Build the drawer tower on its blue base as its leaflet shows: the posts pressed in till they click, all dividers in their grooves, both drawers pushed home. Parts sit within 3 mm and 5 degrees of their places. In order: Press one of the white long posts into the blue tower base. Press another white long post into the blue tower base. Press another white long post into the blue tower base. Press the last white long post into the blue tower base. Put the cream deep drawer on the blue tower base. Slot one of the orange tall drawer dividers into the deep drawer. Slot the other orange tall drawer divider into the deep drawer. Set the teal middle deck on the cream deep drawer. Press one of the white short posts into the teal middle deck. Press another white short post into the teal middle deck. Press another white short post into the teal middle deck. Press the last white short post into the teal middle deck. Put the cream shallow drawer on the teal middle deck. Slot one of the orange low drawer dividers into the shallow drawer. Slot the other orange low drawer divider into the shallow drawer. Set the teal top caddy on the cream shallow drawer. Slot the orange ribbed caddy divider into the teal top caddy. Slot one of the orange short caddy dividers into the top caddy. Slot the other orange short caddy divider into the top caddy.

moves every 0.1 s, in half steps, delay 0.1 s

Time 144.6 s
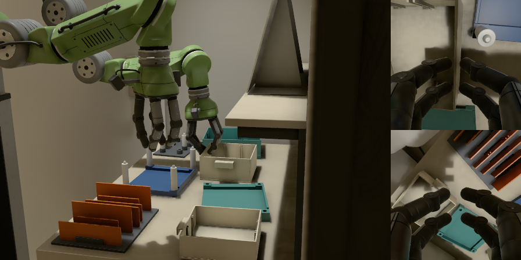C515 R480565464500600500447500585012t518486647i518514646m482514646r482486646e408518488 L507601567512599497404513524005t519510647i518489646m482490647r482511646e424541588

Lt500495500i500504500m500505500r500495500
Lt500497500i500504500m500506500r500495500
Lt500501500i500505500m500501499r500499500
L497496500t500494498i500507497m500509496r500492497
L497490500t500483491i500521488m500524486r500478487
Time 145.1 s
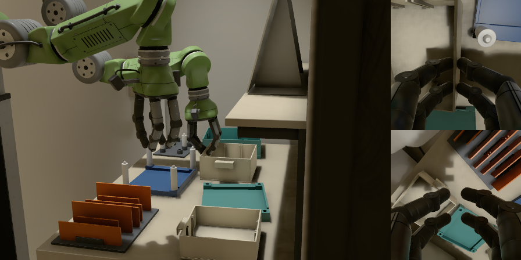C515 R480565464500600500447500585012t518486647i518514646m482514646r482486646e408518488 L507601567512599497404513524000t519508647i518492647m482492647r482508647e424541588

L499478501t500474485i500532478m500535477r500465477
L500464500t500473483i500536475m500538473r500463474
L500448500r500464475
L497430500t500475484i500536474
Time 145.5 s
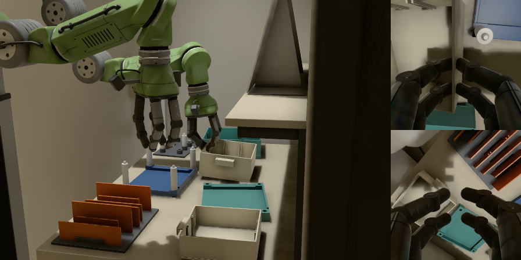C515 R480565464499600500447500585012t518486647i518514646m482514646r482486646e408518488 L507596567512599497404513524000t519505646i518493646m482493646r482506646e425540588

L499412501
L499398501
L500388500
L499386499500502500500
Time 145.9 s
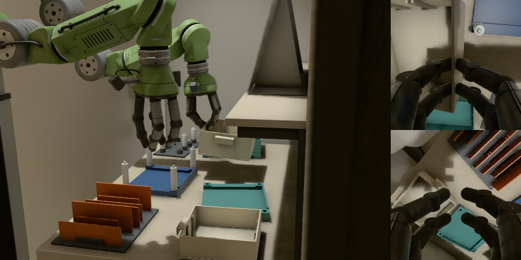C515 R480565464499600500447500585012t518486647i518514646m482514646r482486646e408518488 L507574567513599497404513524000t519505646i518493646m482493646r482506646e428537587

L493406495501512501500
L486438494500526503500
L482464492498536504500
L481476493498538504500
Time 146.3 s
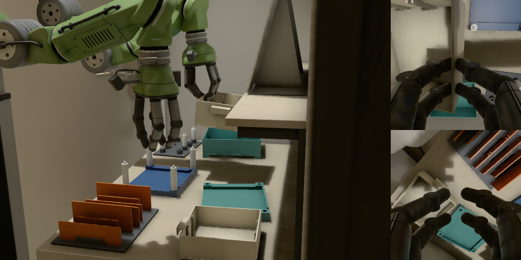C515 R480565464499600500447500585012t518486647i518514646m482514646r482486646e408518488 L505560566511599495409512540000t519505646i518493646m482493646r482506646e431532586

L481484493500538503500
L481490493499538501500
L479490492499540501500
L481492493497538500500
